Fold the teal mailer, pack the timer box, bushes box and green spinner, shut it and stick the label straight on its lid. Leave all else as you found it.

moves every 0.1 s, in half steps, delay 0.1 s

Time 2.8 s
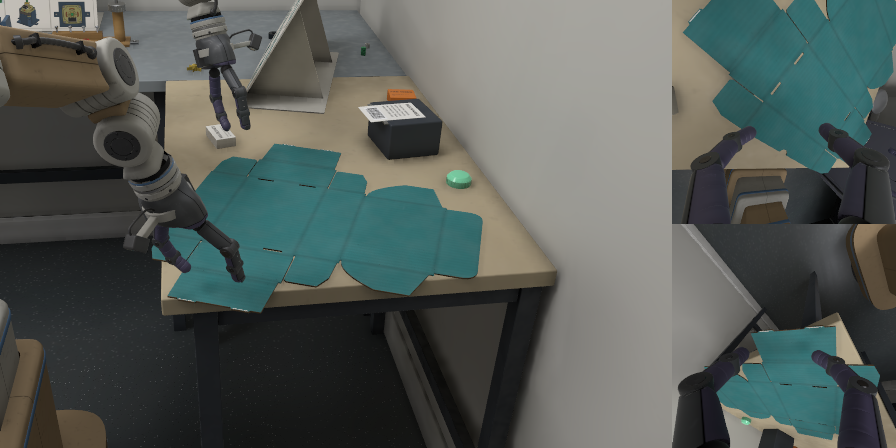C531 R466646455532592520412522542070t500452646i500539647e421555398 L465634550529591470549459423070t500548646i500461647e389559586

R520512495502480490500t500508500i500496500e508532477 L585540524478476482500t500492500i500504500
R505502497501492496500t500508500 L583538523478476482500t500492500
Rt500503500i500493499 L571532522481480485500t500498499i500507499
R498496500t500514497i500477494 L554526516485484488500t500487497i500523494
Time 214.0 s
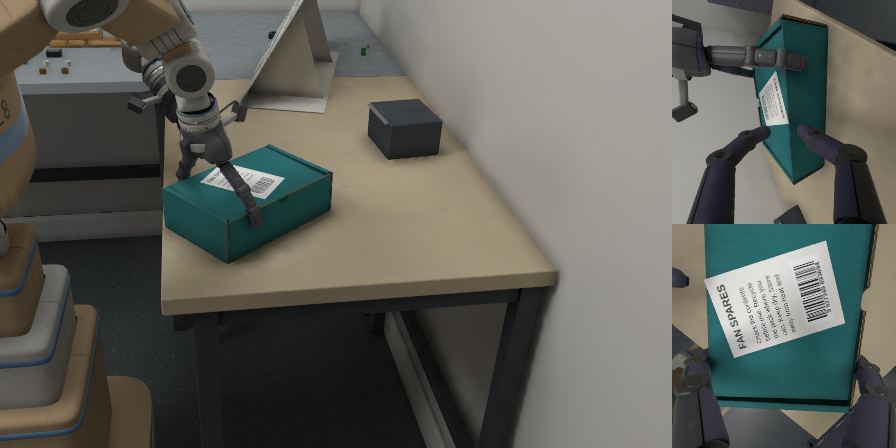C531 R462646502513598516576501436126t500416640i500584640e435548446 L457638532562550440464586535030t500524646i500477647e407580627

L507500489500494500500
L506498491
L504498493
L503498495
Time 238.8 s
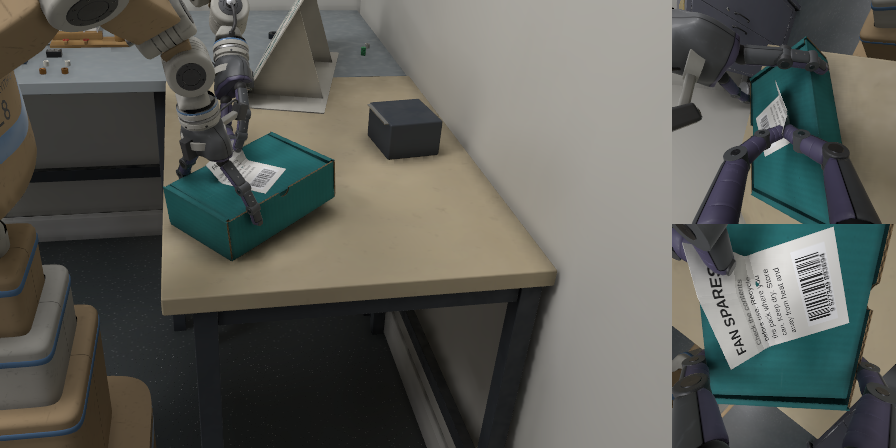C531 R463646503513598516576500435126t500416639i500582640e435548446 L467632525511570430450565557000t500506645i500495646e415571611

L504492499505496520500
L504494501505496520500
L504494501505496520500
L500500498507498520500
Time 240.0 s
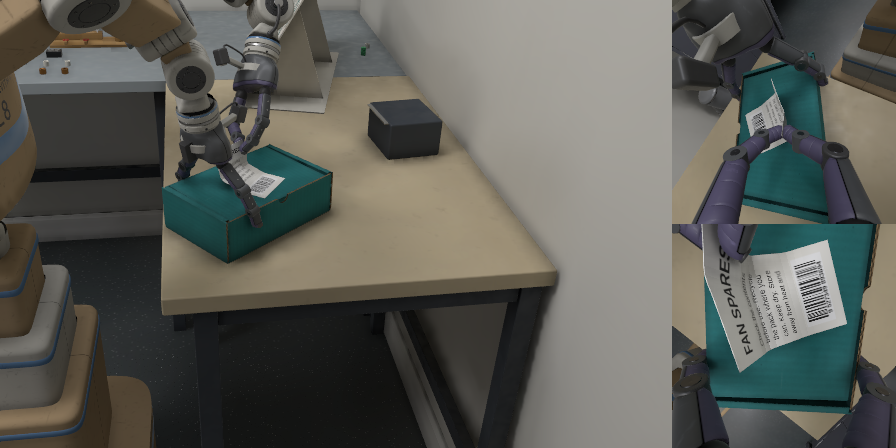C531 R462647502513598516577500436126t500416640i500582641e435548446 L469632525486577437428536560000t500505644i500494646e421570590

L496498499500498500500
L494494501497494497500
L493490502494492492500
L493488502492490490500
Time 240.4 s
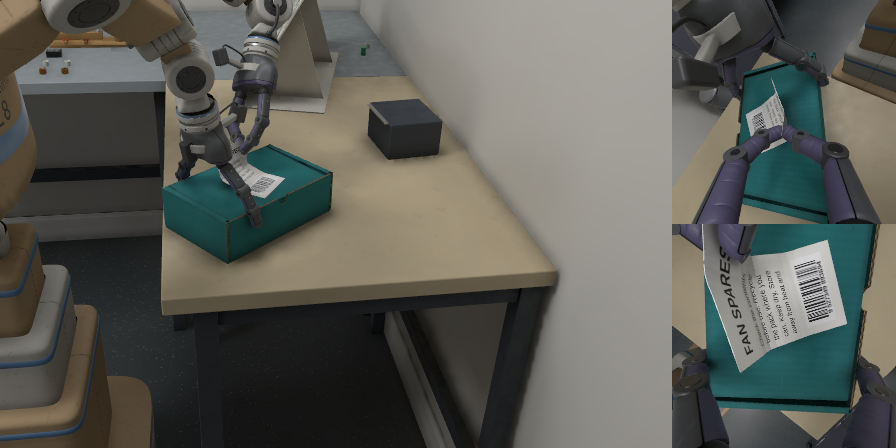C531 R462647502513598516577501436126t500416640i500582641e435548446 L469632525488576436427537558000t500505644i500494646e421570592

L496488501492488490500
L496488501490490491500
L496488501490490491500
L496490499490490491500
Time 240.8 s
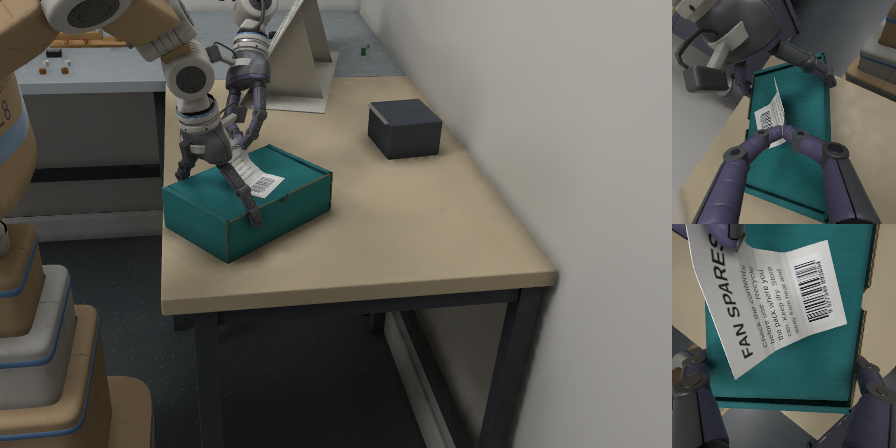C531 R462647502513598516577501436126t500416640i500582641e435548446 L469630525498573431426545550000t500505644i500494646e419571602

Rt500508504i500490505 L496490499490490491500
L496490499491492494500
L496490499495494497500t500483490i500529482
L496490499497496497500
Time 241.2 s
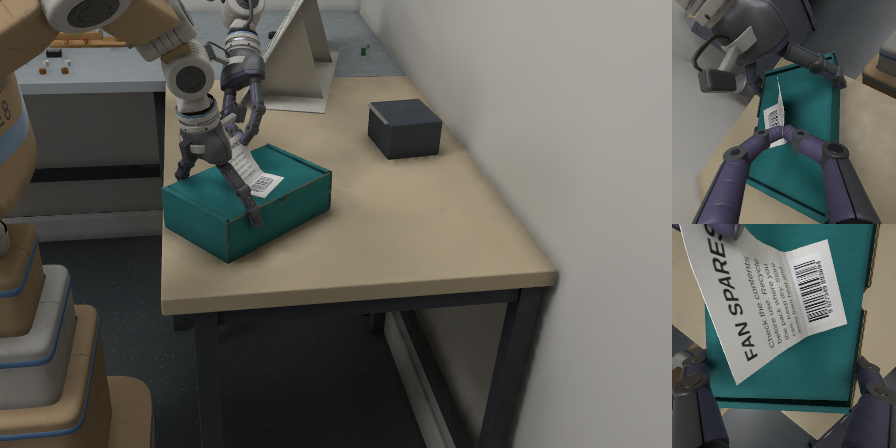C531 R462646502513598516577500436126t500416640i500583640e435548446 L469629525507568427426552542000t500505644i500494646e417574609

L496490499497498497500
L498490501496498499500
L498490501496496499500
L498490500496496499500
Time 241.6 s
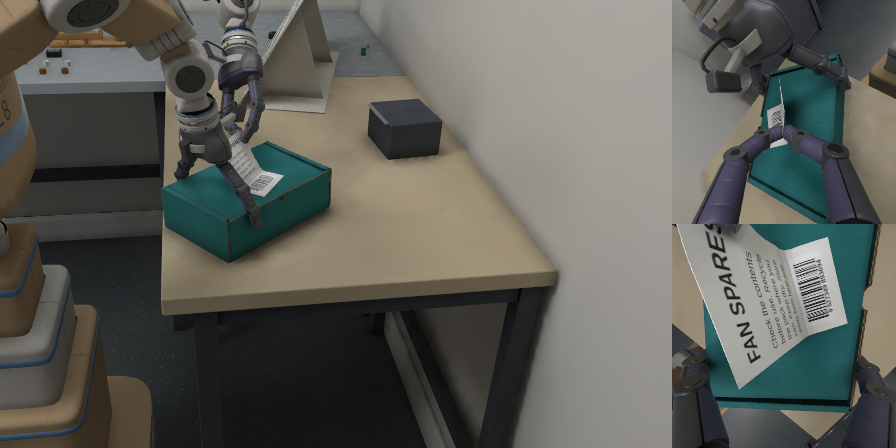C531 R462646502513598516577500436126t500416640i500583641e435548446 L469628525510566426426555538000t500505644i500494646e416575612

L496488499497496497500e496498509
L498488501497496497500e496498509
L498488501496498499500e497498503
L498492501498498500500
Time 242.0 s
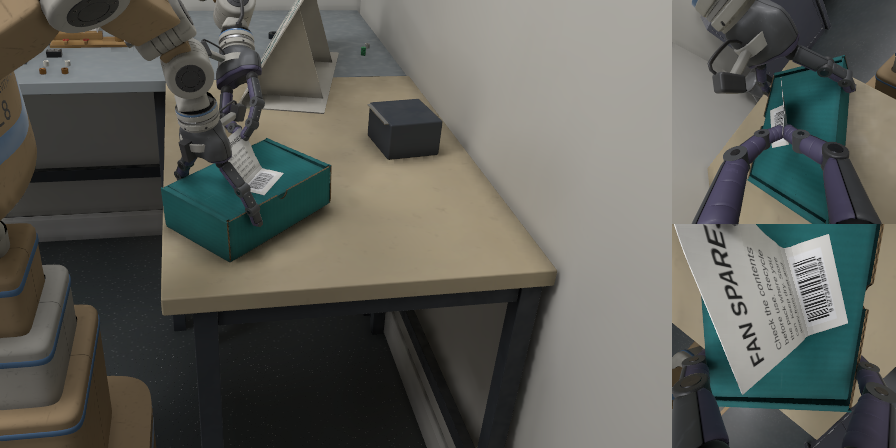C531 R462646502513598516577500437126t500416639i500583641e435548446 L470627525514564424425557534000t500505645i500494646e415575614

hold
L498496500
hold
L499498498499500498500
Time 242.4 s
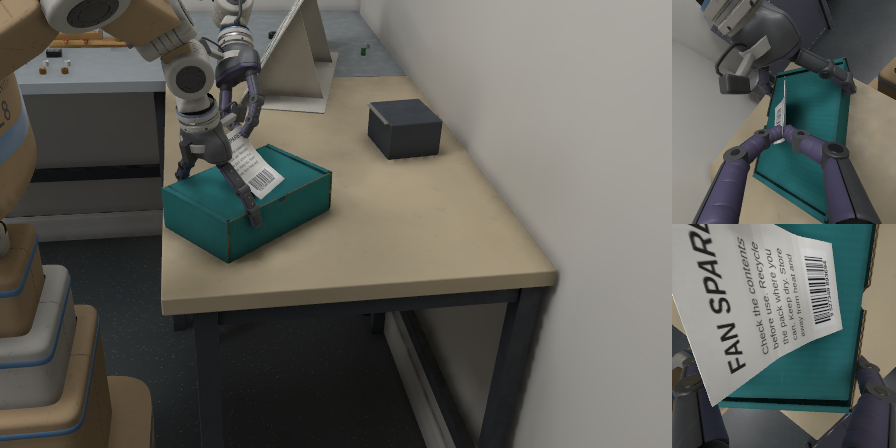C531 R462647502513598516577500436126t500416640i500583641e435549446 L469626525515563424425557533000t500505644i500494646e414575614

L496498499496500493500
L494498501494500484500
L493498502490500475500
L493498502487500470500
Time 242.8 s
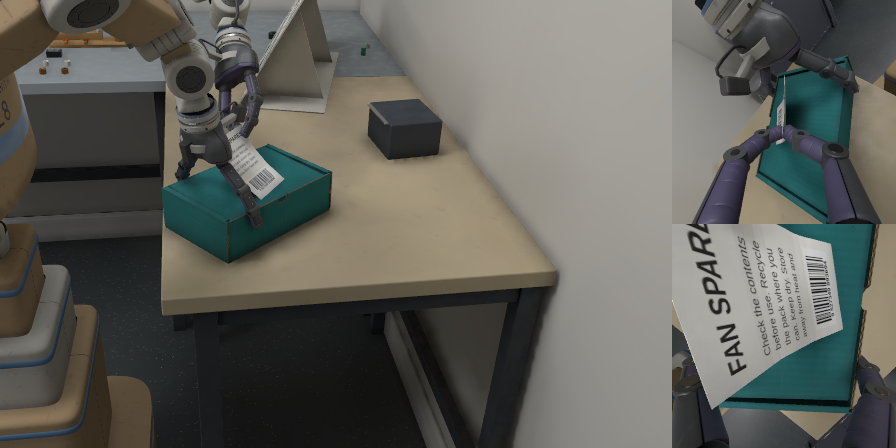C531 R462647502513598516577501436126t500416640i500583641e435549446 L469626525518560422428562532000t500505644i500494646e413577617

L491498502485498470500
L491498502485498470500
L492498500485498468500
L492498500485500468500
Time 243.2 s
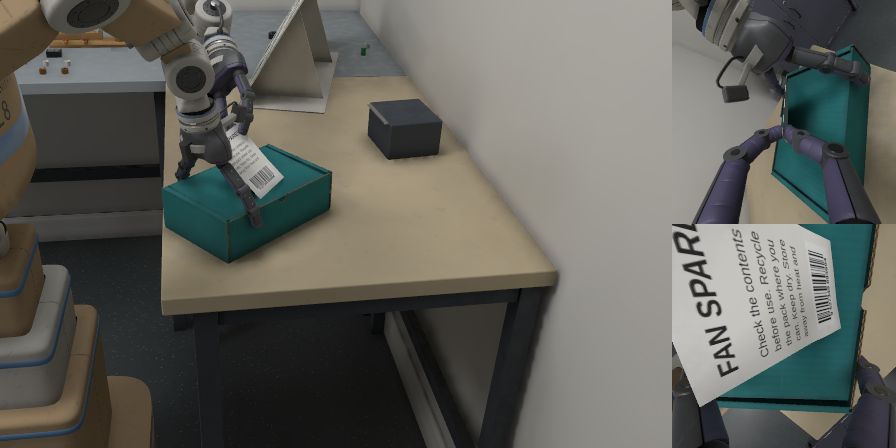C531 R462647502513598516577501436126t500416640i500583641e435549446 L469626525529549418441577525000t500505644i500494646e409584625

L492498500485500468500
L491500502487498468500
L491500502485498468500
L492498500485498470500e485538511
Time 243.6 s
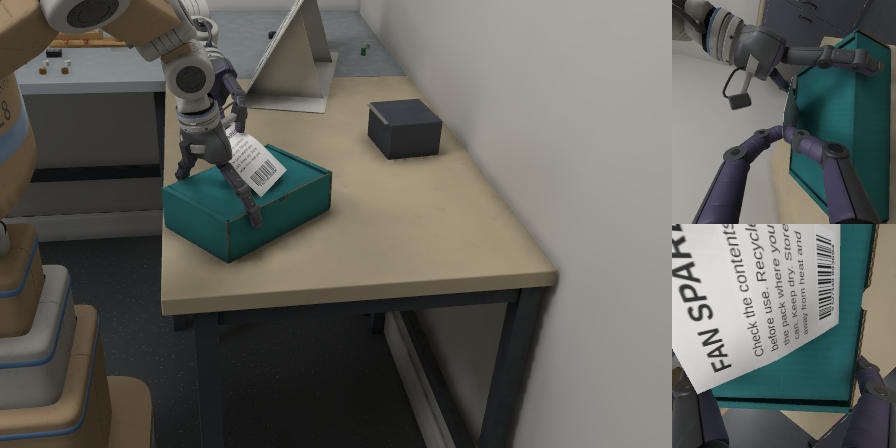C531 R462647502513598516577501436126t500416640i500583641e435549446 L467626526539533414461591516000t500505644i500494646e405593630

L494498501488500472500e488534505
L496498501491500479500
L496500499495500488500
hold
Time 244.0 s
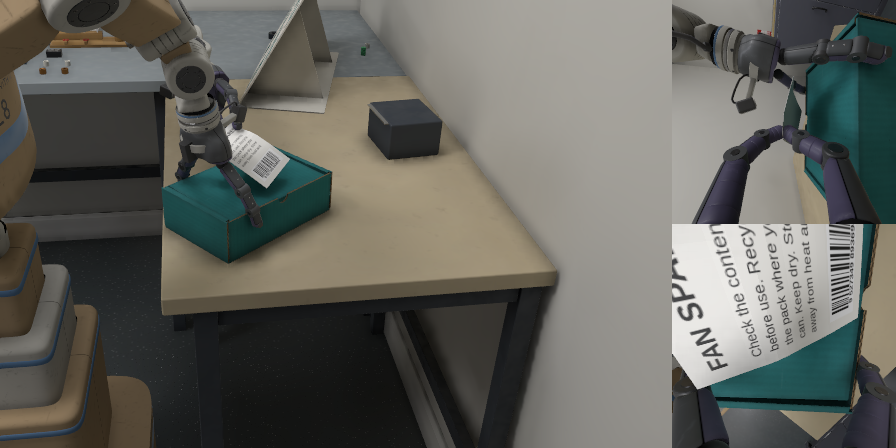C531 R462646502513598516577500436126t500416640i500583641e435548446 L466625526545515412482598507000t500505644i500494646e402601632

L499498498
hold
Rt500506503i500493503
Rt500502501i500498501
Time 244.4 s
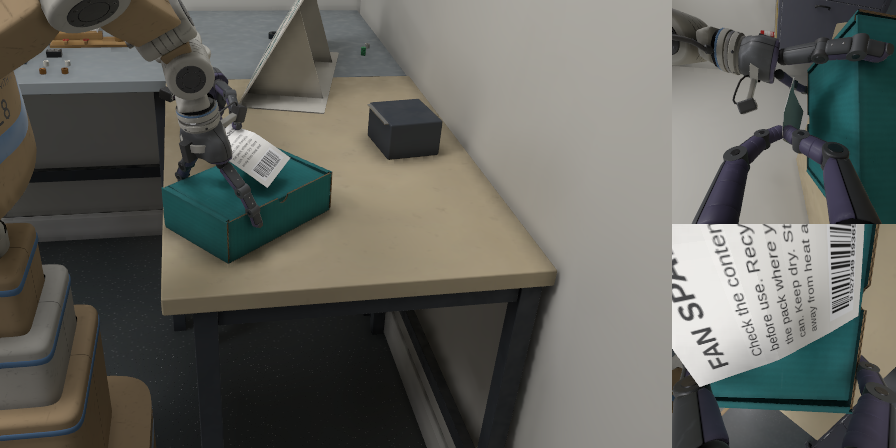C531 R462647502513598516577501436126t500415639i500584640e435548446 L466625526545513412484598506000t500505644i500494646e402602632

Rt500499499i500501499
Rt500497498i500503498
Rt500495496i500505496
Rt500489492i500511493
hold
Rt500494496
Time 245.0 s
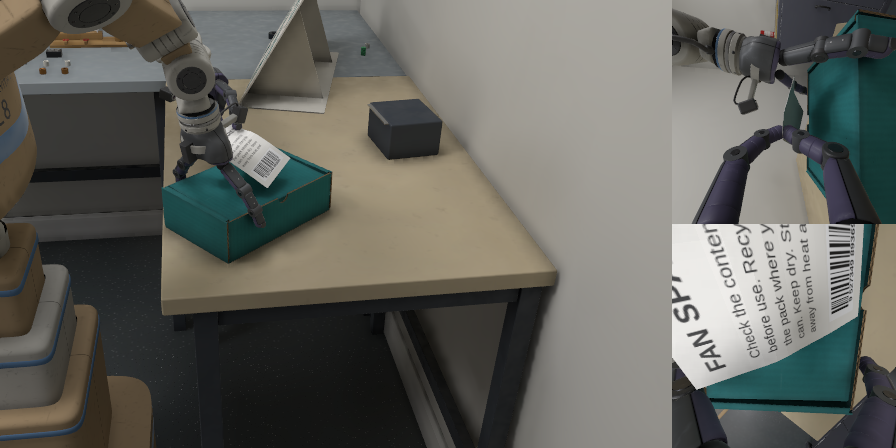C531 R463647502513598516577501436126t500407633i500592635e435549446 L466625526545513412483598506000t500505644i500494646e402602632

Rt500499499
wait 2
R498494500
R499488498
R497478497
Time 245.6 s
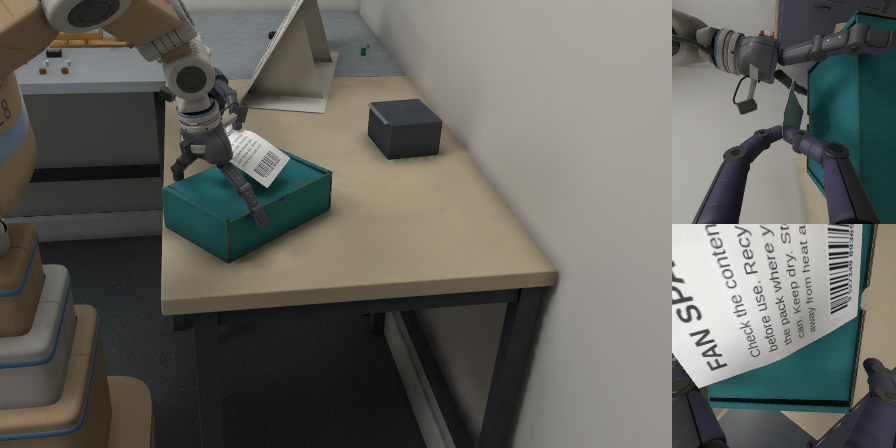C531 R463646502513598516577501436126t500404631i500595633e435548446 L466625526545513412483598506000t500505644i500494646e402602632

R493468494
R488462489
R487462485
R491474487 Lt500483491i500529481
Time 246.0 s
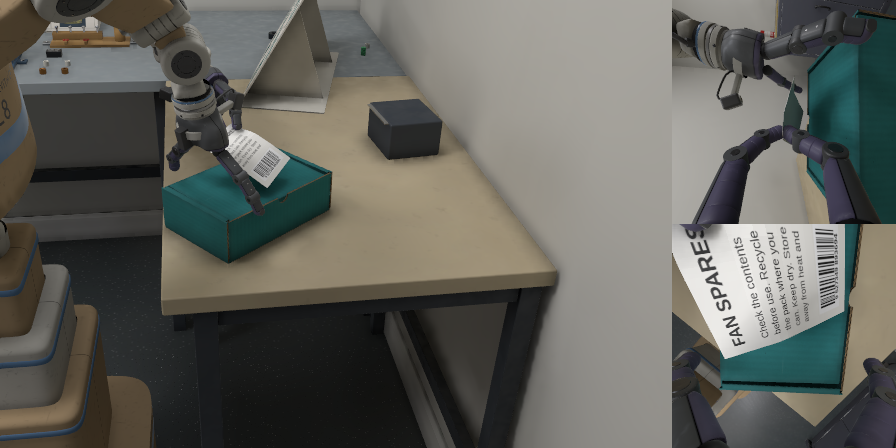C531 R461640501513598516577501436126t500404631i500595633e433545444 L466625526545513412483598506000t500505644i500494646e402602632

R495490495
hold
hold
R495490495502508500500t500505504i500494504 L500498500500500502500
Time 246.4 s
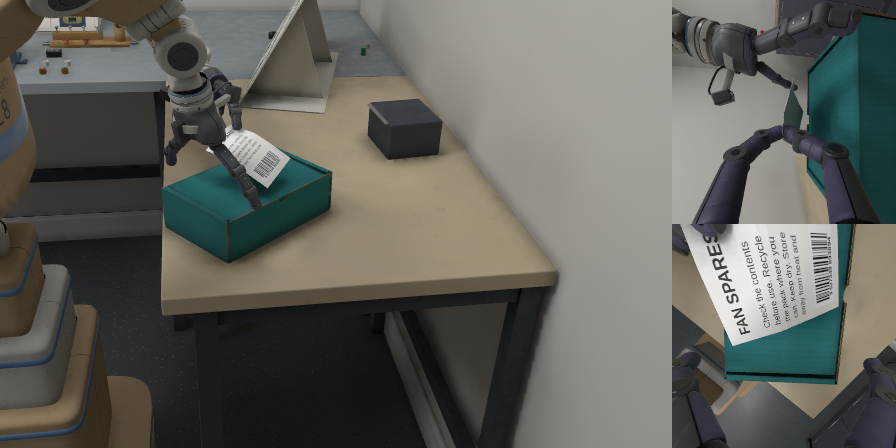C531 R461638500513598516577501436126t500404631i500595633e432543442 L466625526545513412483598506000t500505645i500494646e402602632

R495482488506518499500t500511509i500488509 L502498500497502503500
R492476484508526500500t500511509 L506496501497506505500
R490474481510530500500t500511508i500487509 L508498502496508507500
R490472481510532500500t500512507i500485507 L509498504496508509500
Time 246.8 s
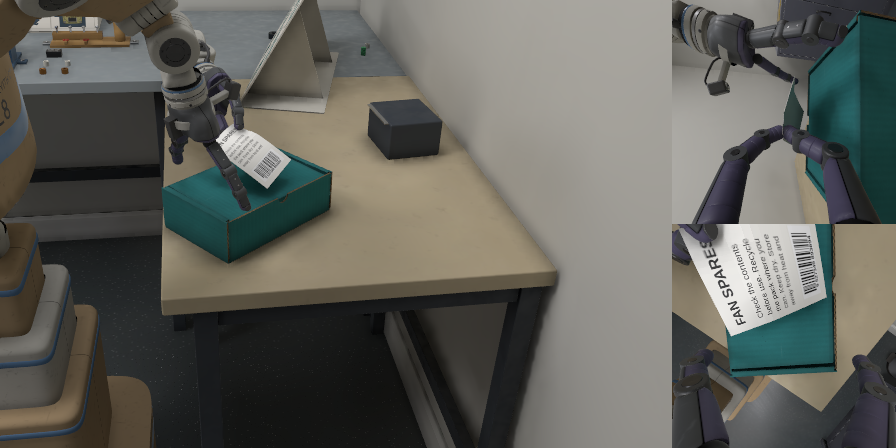C531 R460635498515597518569503428126t500413638i500586640e431542438 L467626527543513411481598505000t500505645i500494646e402602632

R492472482510534500500t500511506i500484505 L509500504496506509500
R490472481510534502500t500509503i500486502 L509498504498506508500
R490472481510534502500t500507501i500487500 L508498502498508508500
R490472481510534500500t500505500i500489500 L508498502496508507500
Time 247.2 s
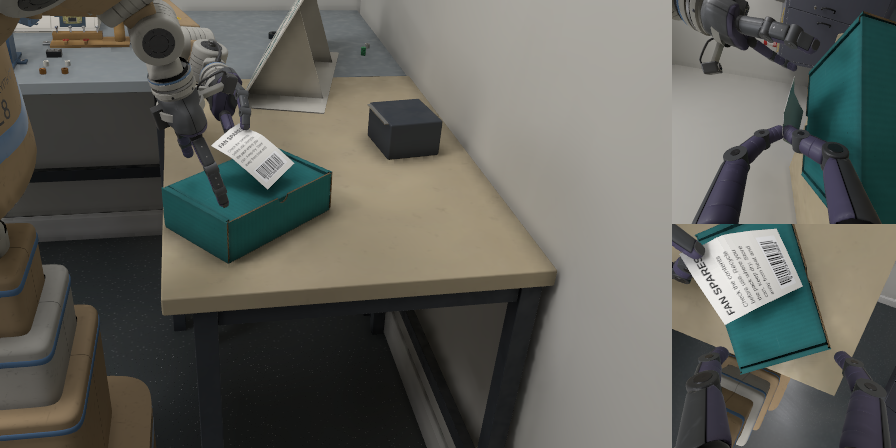C531 R459630495519596521550509414125t500427646i500568647e428540431 L469626528538513408475597503000t500505645i500494646e403601631

R492472482510534500500t500505500i500488500e481490475 L509498504496506509500
R494474484510532500500t500510500i500488500e482490479 L509498504496506509500
R497476489510530502500t500510500i500488500 L509498504496508507500
R507482498510530502500t500510500i500488500 L509498504496508507500
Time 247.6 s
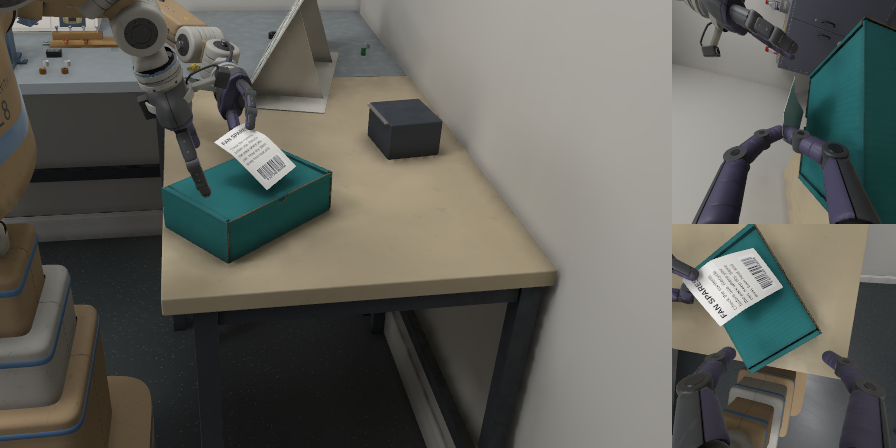C531 R457624491525594524525518405097t500438646i500551647e424538425 L472626528532512406469595502000t500505645i500494646e404602629

R513490505508528500500t500508500i500488500 L507500504496506509500
R518492511506526499500t500508500i500488500 L509500504496506509500
R518492512506524499500t500509500i500488500 L507500504496508507500
R520492513508526500500t500509500i500488500 L508498502496508507500
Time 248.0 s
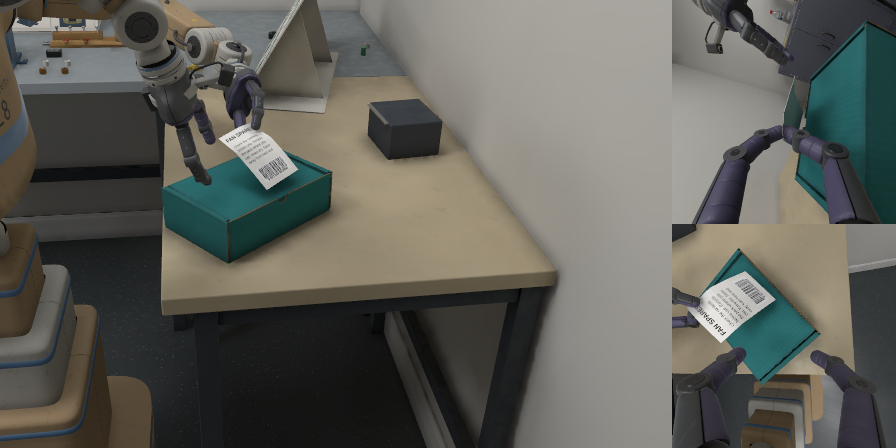C531 R460622492528593524508523403075t500447646i500539647e424538425 L474626529527512404463593501000t500505645i500494646e406602627

R518492511508526500500t500510500i500488500 L508498502496506507500
R518492511508526500500t500509500i500495500 L508498502498506508500
R518492511508524500500t500511500i500495500 L505498503499504506500
R520490511508524500500t500512500i500497500
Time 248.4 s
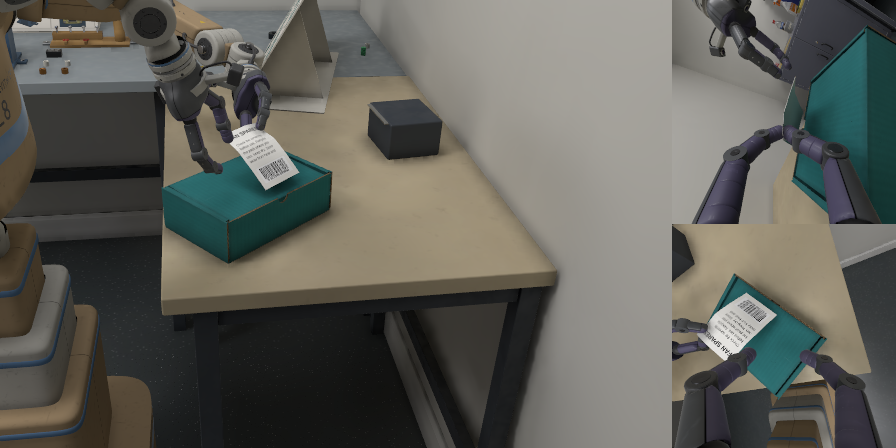C531 R465621495533592523487529405049t500461646i500526647e425538428 L476627530520510403458591501000t500505645i500494646e408603624

R518490511508526500500t500512500i500497500
R518490511508526500500t500503499i500495499 L499496498500500500500
R518492512508526500500t500513496i500479493
R518494512508524500500t500505499i500494499
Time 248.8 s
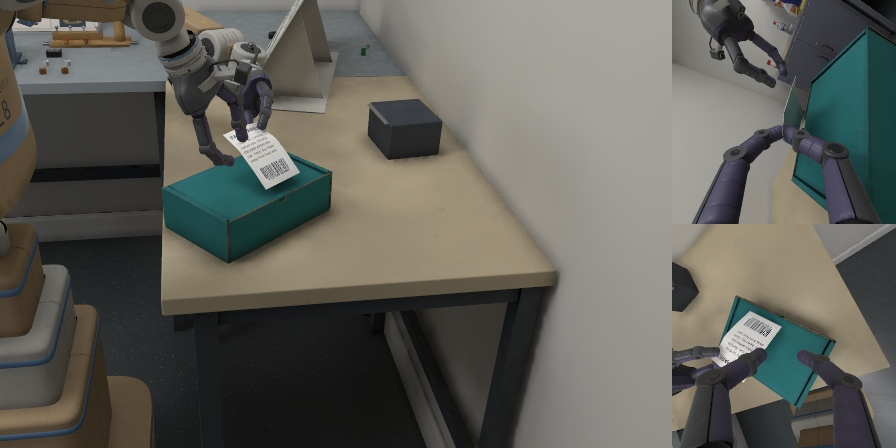C531 R470619497536590522469534411033t500472646i500521646e427539431 L476627530520510403457590501000t500505645i500494646e409603623

R517496514506522499500t500514497i500485495
R516500518506518499500t500498502i500512503e507502531
R515504522504512499500
R517506523504510499500
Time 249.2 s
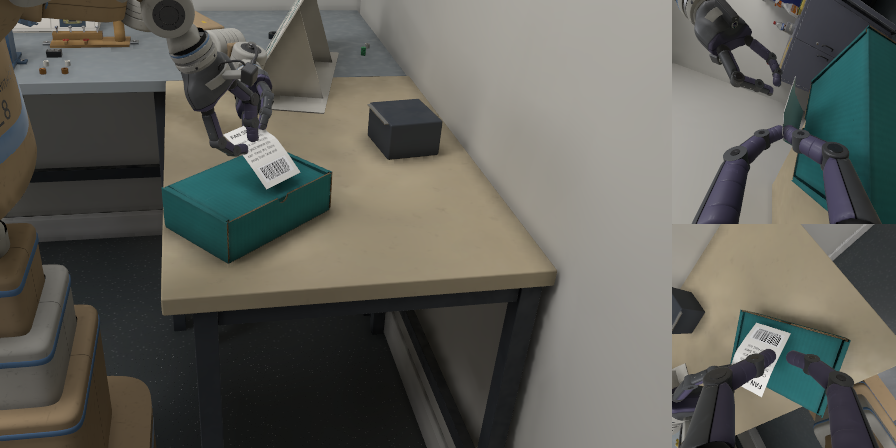C531 R473619500539590521458538418011t500483644i500510643e428539436 L476626530520510403457590501000t500505645i500494646e409603623

R515506524504510501500
R515506524504510501500i500502501
R515506524502510499500
R514504520502510499500
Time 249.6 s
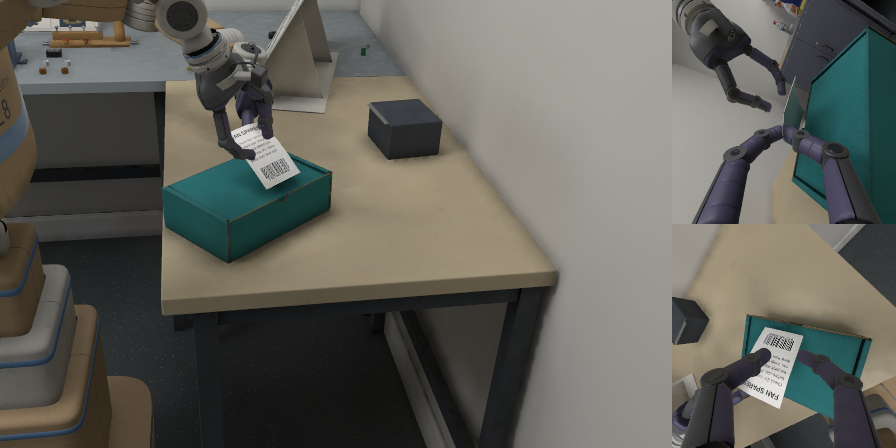C531 R478621506540589520451540423030t500477646i500523647e430541442 L476627530520510403457590501000t500505645i500494646e409603623

R509502514502508499500
R502500507
R500500502
hold
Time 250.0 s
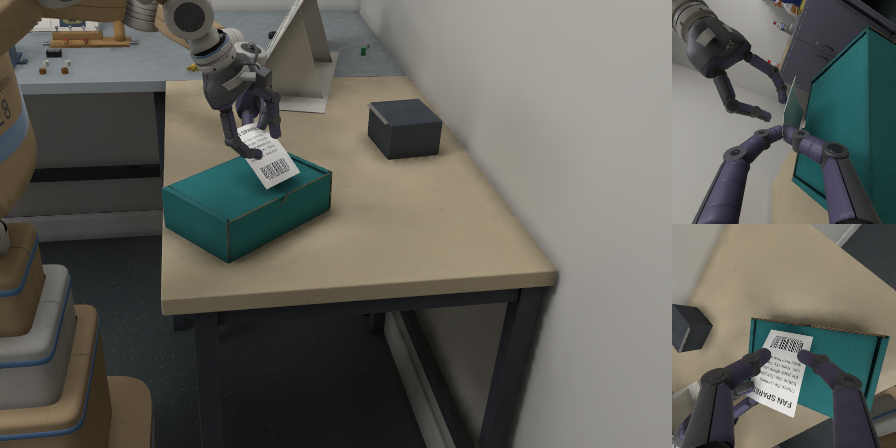C531 R480622509542589519447541425030t500477646i500523647e431542447 L476627530520510403457590501000t500505645i500494646e409603623

hold
L498502500
L498508501498500501500
L498512501
L498510501498500501500
